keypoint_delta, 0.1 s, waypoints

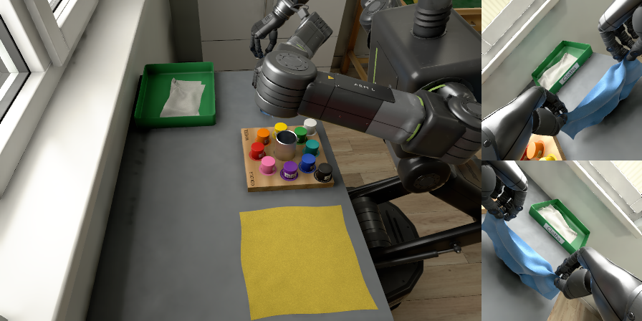R 78 593 1017, 0 100 0, -97 1 -25, 0, tips 17 40 123, 23 54 126, 4 55 126, -13 48 122, -28 49 109. L 83 592 826, 1 100 0, 98 -1 -17, 0, tips 17 -48 121, 22 -61 126, 4 -56 125, -12 -53 122, -27 -55 109. Base. Camera 687, 0 74 67, 100 0 0

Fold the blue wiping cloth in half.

R457541499499499501499499501t502530485i497480491m501491495r500499499l500501500 L458541499498501501498500500t503478488i498519493m501508496r500500500l499499500 B500500500
